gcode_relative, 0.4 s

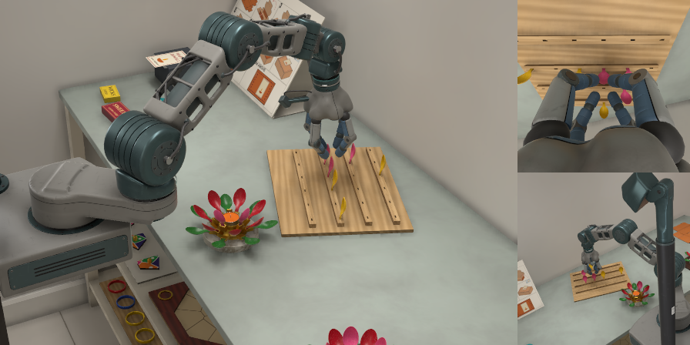R 692 29 100, 11 -4 -99, 93 35 9, 28, tips 0 -24 158, 23 0 157, 0 23 158, -23 0 157. Base. Camera -285 -1374 1085, 42 74 -53, 88 -48 1

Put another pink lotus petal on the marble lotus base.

G91 G1 X2.9 Y-1.8 Z-24.6 A0.0 B0.0 C0.0 S26.2
M100 (thumb) 0.0 3.0 0.0
M100 (index) -2.2 0.0 0.4
M100 (middle) 0.0 -2.0 -0.1
M100 (ring) 2.4 0.0 -0.1
